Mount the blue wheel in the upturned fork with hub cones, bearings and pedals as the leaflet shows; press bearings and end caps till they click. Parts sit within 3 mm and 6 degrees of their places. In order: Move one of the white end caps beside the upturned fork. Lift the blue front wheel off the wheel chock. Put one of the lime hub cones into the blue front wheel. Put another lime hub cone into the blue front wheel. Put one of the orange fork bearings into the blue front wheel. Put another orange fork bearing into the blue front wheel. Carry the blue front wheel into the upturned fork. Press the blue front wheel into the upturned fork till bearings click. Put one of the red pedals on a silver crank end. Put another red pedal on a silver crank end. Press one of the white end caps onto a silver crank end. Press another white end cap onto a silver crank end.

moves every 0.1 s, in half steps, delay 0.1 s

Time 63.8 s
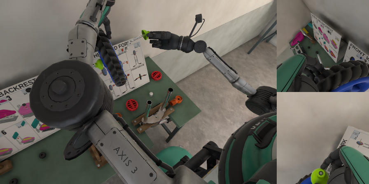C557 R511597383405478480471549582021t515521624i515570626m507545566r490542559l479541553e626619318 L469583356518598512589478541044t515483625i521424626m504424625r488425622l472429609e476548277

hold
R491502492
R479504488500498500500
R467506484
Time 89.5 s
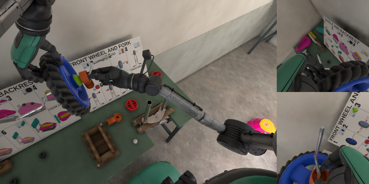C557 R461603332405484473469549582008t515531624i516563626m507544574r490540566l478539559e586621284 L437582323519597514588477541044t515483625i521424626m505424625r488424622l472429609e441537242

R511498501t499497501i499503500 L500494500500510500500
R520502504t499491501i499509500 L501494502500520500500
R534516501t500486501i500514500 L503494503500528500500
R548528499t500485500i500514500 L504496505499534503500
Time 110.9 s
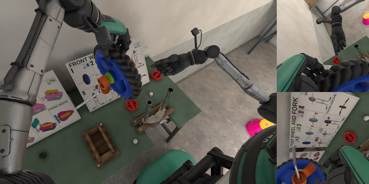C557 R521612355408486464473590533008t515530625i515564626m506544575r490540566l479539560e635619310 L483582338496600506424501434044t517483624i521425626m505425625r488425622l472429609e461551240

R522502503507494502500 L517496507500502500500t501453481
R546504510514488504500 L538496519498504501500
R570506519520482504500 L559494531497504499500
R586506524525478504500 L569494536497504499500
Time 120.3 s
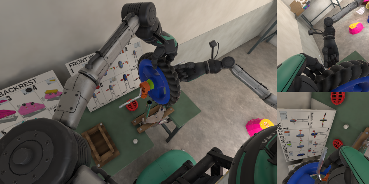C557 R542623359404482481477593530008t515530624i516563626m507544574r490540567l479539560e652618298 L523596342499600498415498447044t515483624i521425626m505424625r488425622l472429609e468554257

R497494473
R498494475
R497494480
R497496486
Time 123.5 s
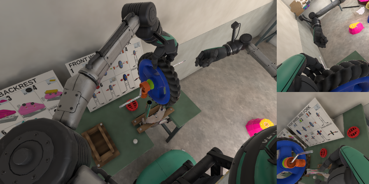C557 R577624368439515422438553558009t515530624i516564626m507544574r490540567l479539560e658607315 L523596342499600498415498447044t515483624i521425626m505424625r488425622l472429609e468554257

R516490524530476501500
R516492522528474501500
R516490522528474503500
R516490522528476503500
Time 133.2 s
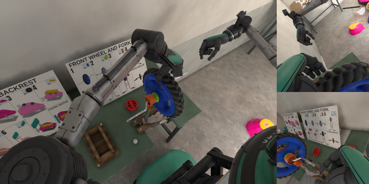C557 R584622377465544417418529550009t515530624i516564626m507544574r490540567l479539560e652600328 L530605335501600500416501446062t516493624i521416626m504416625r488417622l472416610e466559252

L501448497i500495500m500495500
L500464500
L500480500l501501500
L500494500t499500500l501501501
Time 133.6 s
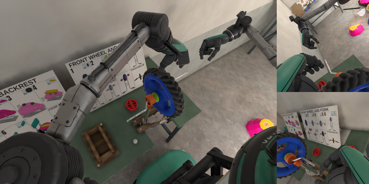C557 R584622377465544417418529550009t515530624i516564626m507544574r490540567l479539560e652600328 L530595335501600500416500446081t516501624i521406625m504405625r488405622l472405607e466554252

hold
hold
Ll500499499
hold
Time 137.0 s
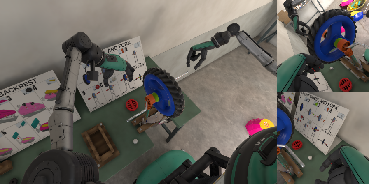C557 R573638377484585450414513549009t515530624i516564626m507544574r490540567l479539560e653606326 L484621339501600500406501466081t515501624i521406625m504405625r488405622l473408608e467574252

R500546500e501544502 L500548500e503568503
R500542500498500501500e501542504 L500542500e501560504
R500536500e502540506 L500536500e499556504
R500538500e503542503 L502538499e499558503
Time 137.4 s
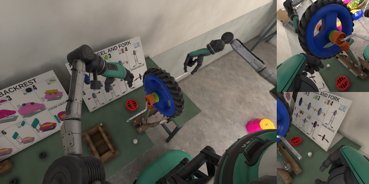C557 R572649377484584449414513549009t515530624i516564626m507544574r490540567l479539560e654618327 L484632339501600500406501466081t515501624i521406625m504405625r488405622l473408608e468592252

R500540500e503544503 L500540500e499558503
R500542500e503544501 L500544500e499560504
R500540500e503542503 L500542500e499558504
R500540500e503542503 L500538500e499556504
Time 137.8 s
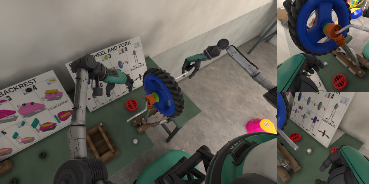C557 R572657377484584449414513549009t515530624i516564626m507544574r490540567l479539560e654625327 L484640339501600500406501466081t515501624i521406625m504405625r488405622l473408608e468602253

R500538500e503542503 L500538500e497556505
R500540500e503542503 L502540499e497558505
R500540500e505542503 L500540500e499560504
R499538498e505542503 L500536500e499560504
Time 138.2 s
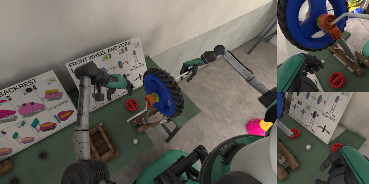C557 R572665377484584449414513549009t515530624i516564626m507544574r490540567l479539560e655634328 L484649339501600500406501466081t515501624i521406625m504405625r488405622l473408608e467614253

R499530498e506540504 L499530498e498558507
R500518500502500499500e506532506 L501518497e498550507
Le502530506
hold
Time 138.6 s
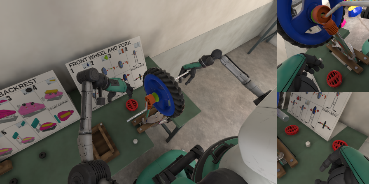C557 R572671377484585450414513550009t515530624i516564626m507544574r490540567l479539560e656642329 L484654339501600500406501466081t515501624i521406625m504405625r488405622l473408608e467627254

hold
hold
hold
R500502500
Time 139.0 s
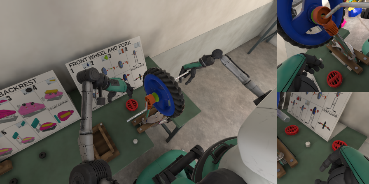C557 R573670377484585450414513550009t515530624i516564626m507544574r490540567l479539560e656642329 L484654339501600500406501466081t515501624i521406625m504405625r488405622l473408608e467628255

Lt500501500i500498500r500502499
Lt500504500i501494500m501497500r500519497l499502501
Lt500508499i502492500m501493500r501543482l503532499
L500500500t500509499i502493500m502490500r502550458l506553479
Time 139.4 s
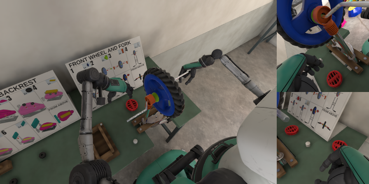C557 R573671377484585450414513549009t515530624i516564626m507544574r490540567l479539560e656642329 L484654339501600500406501466086t515504624i522401625m504404625r488416620l473410609e467628255

Li502495499m502491500r502534452l506548455
Li501497499m501495500r501512465l502522456
Lt501501500r501502486
hold
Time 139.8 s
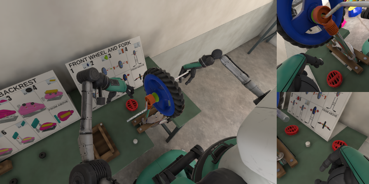C557 R572671377484585450414513549009t515530624i516564626m507544574r490540567l479539560e656642329 L484654339501600500406501466096t515512623i524395625m506394625r490459571l479463566e467628255

Lr500500498l501500498
Rt500496501i500506501m499500504 Lr500500498l501500498
Rt500483502i500517502m499501519 Lr500500498
Rt500469501i502527502m497522542 Lr500500498l500500498
Rt500465498i506533498m497554545 Lr500500498
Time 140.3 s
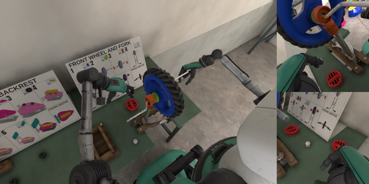C557 R573671377484585450414513549016t515525625i516570627m506543580r490540567l479539560e656642329 L484654339501600500406501466096t515512623i524394624m506394625r490460568l479462562e467628255

Rt500474497i507524497m500553531 Ll500500499
Rt500485497i506515497m502537510 Ll500499499
Rm503518500
Rm502510499
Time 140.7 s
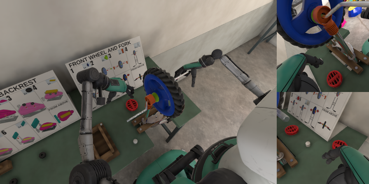C557 R573671377484585450414513549094t515490624i522602626m505596626r490540567l479539560e656642329 L484654339501600500406501466096t515512623i524394624m506394625r490460566l479462560e467628255

R496500501t500502500i501498500m501497499 L501504502500498500500t500497501i500503501m500503500
R484498514506498498500t500508501i500495500m500495500 L504524507501494497500t500495501i500505501m500508500
R468494530513494496500t500508501i500496500 L511548513503488495500i500505501m500505500
R455492547521492493500t500506501i500500499m500497500 L520572523502488493500t499495501i500503500m500505500
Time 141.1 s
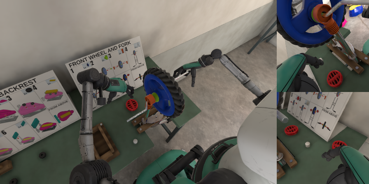C557 R571671378485586451414513549093t515491624i523599626m506599625r490540567l479539560e655642330 L484656339501600500407501464096t516510624i524398626m506397625r490460566l479461560e468628255

R447494556525492494500i501503498 L531584530503490495500t499495500i500499499m500504500
R444498559529492492500i501504498 L544586536500498500500i500497498
R444504559531492492500t500502500i501508498r500500499 L552578535500506506500
R441512558531492492500t500508501i500505499m500497501r500500498l500500498 L551556525501510508500i501496498
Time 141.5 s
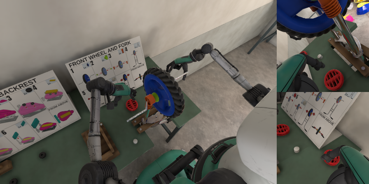C557 R560670389492593465411509545084t515497625i523595627m506596625r490540567l479539560e644641338 L490673345504600501409504458084t515503624i523405627m506403625r490460566l479461560e473635256

R438520553532492494500t500500499i500503498m500500501r500500499l500500499 L542534511500508506500t500499500i501493498
R432530544532494494500t500498500 L522516503499506504500t500491501i500495499m500504500r500500499l500500499
R434536535530494494500i500499499r500500501l500500501 Lt501500500i500493498m501500500r500501500
R449534524526496496500t500500501i500501500m500500499 Lt500502500i500498499m500499500r500500501
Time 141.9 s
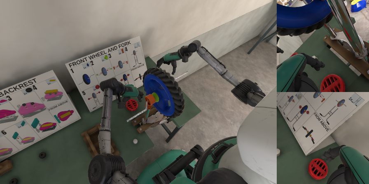C557 R547674401498599486409504541083t515499624i524598626m506596626r490540565l478539559e631640343 L499681349500600500407500464082t515501624i524403627m506404625r490460566l479461560e477637261

R466526511518498498500t500500499i500497500 Li500500499m500498500r500500501
R484514503511498501500t500500499i500497500 Li500500499
R496506499t500499499 Li501497498
Rt500499500 Li501496498
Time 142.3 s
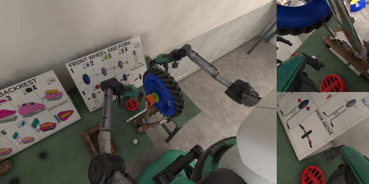C557 R539680405500600499408500539082t515498624i523596626m506596625r490540566l478539560e625641343 L498681349500600500407500464083t515503624i523405627m506404625r490460566l478461559e477637261

Lt500495501i501493498m500502500r500500499
R500500500 L500502500t501482501i499500500m500509500r500500497l500500499
R497510505 L502510506t501468499i499508501m500516499l501500497
R497522509500502500500 L502518512499500498500t502466497i499513502m500516499r500500497
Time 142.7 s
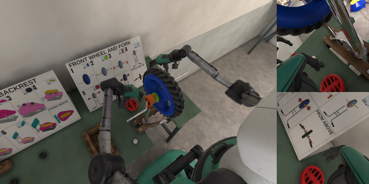C557 R539680405500600500408500539083t515497624i524596625m506596625r490540566l478539560e625642343 L498681349500600500407500464077t515498625i523404627m506406625r490460566l478461559e477637261

R497534511 L501528515t500516499i501496498m500492500r500500502l500500502
R499540509 L499534511i501489497r500500502l500500502
R497540505502500499500 L499536504t499529500i501488496
R498536501 L500534500i501493497r500500501l500500501
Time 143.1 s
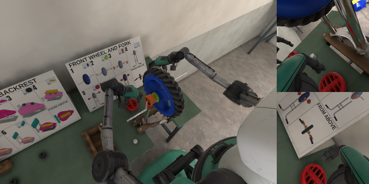C557 R538686407500600500408500540083t515497624i524596625m506596625r490540566l478539560e623642343 L499687352501600500407500464067t516491626i523411628m506409626r490460565l479461559e480637264

R500528500 L502528499
R502520499 L501518497
R502510499 L499508498
hold
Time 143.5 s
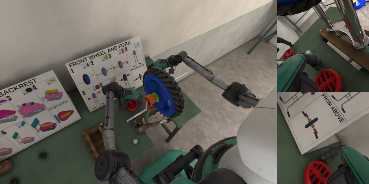C557 R538693407500600500408500539083t515497624i524596625m506596625r490540566l478539560e622644341 L499693352501600500407500464083t515502625i524404626m506404625r490460566l478461560e482639264

R500500500 L500500500
hold
Rt500503500i500497500m500497500 Lt500498500i500502500m500503500
Rt500506500i500495500m500495500 Lt500496500i500505500m500505500
R499498498498500501500i500495500m500495500 Lt500496500m500505500
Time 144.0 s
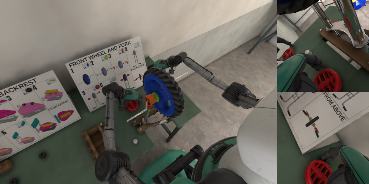C557 R538693407500600500408500539080t515499624i524594625m506594625r490540566l478539560e622644341 L499693352500600500407500464081t515501625i524405625m506406625r490460566l478461560e482639264

Rt500505500i500495500m500495500 Lt500496500i500505500m500505500
R500500500500500500500t500505500i500495500m500495500 Lt500496500i500505500m500505500
Rt500505500i500495500m500495500 Lt500496500i500505500m500505500
Rt500505500i500495500m500495500 Lt500496500i500505500m500505500
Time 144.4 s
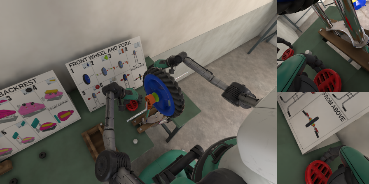C557 R538693407500600500408500539067t515505624i523588625m506588625r490540566l478539560e621644341 L499693352500600500407500464069t515496625i524411625m506412625r490460566l478461560e482639264

Rt500505500i500495500m500495500 Lt500496500i500505500m500505500
Rt500500501i500495500m500500501 Lt500501500i500505500m501500500
Rt500501500i500499500m500499500 Li500505500m500499500
Rt500510500i500497500m500496500r500500499l501500499 Lt500496500i500501500m500502500
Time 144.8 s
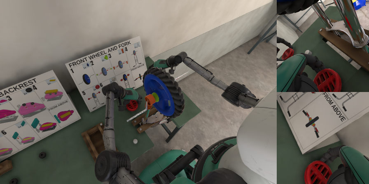C557 R538693407500600500408500539063t515506625i524583625m506586626r490540566l478539560e621644341 L499693352500600500407500464065t515496625i524417625m507414625r490460566l478461560e482639264

Rt501520498i500494499m500492498r500500497l501500497 Lt500486500i499504500m499507499r500499498l501500498
Rt501524497i499490499m500489498 Lt501477498i499507499m500511498r500500497
Rr500500497 Lt501476498i499510499m500511498l501499497
Rt501523497i499487499m500487498r500500497l501501497 Li499512499m500512498r500500497l501500497
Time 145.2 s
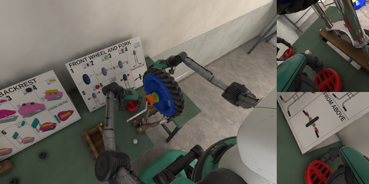C557 R538693407500600500408500539060t515510624i523584625m506585625r490540563l479539557e621644341 L499693352500600500407500464061t516492624i524417625m506415625r490460564l479461558e482639264

R500496500 L500496500r500500497
R500484500r500500497 L500484500r500500497l500500498
R502468499i499488499r500500497l500500498 L497468499500498500500t501477498m500512498r500500497l500500498
R513450500498496501500 L485454488500492500500
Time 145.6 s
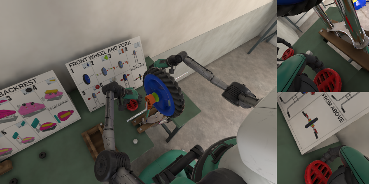C557 R538691407500600500408500539059t515509624i524583625m507585625r490540560l479540554e622644342 L499691352500600500407500464061t516493625i524417625m506416625r490460561l479461555e481639264

R528438501496490501500m499488498r500501497l500500498 L471448476500484500500r500499497l500499498
R547430497495482504500 L456446462502476499500
R560428490494478502500 L446444453502468499500e453494429
R566428482496480501500r499501499l500501499 L444446447499466498500r499499498l500499498e453490423
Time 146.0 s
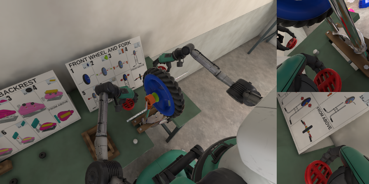C557 R545679407499600497405499531060t515509624i524583625m506585625r491541557l479540552e627641344 L492680346500600501413501451061t516493625i524417625m506416625r491459558l479460553e476638256

R563426475498482501500 L446448446499464498500
R560428465502482499500 L448452446499464498500
R554430461504482499500r500502499l500501499 L447450448500466500500r500498499l500499499
R540444461506486498500 L447454448500466500500
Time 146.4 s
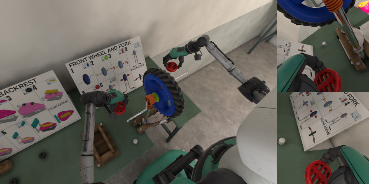C557 R558663401499600498402499518060t515509624i523583625m506585625r490541557l478541552e639637344 L480670335501600501428501430061t516493625i524417625m506416625r490459556l478459551e467636240

R524460471506490498500 L447456448500464500500
R509480484 L447458448498464501500
L447458448497466499500
L450458445499466498500
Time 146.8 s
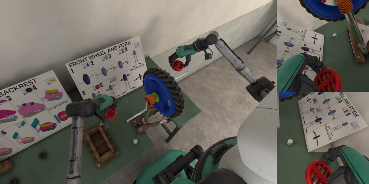C557 R563656397499600502401499512060t515509624i523583625m506585625r490543556l478542551e646634343 L469660323500600501449501414061t516493625i524417625m506416625r490457556l478458550e463631224

L455460441500466500500
L468466449498472501500
L483474461497482499500
L494486481497492499500
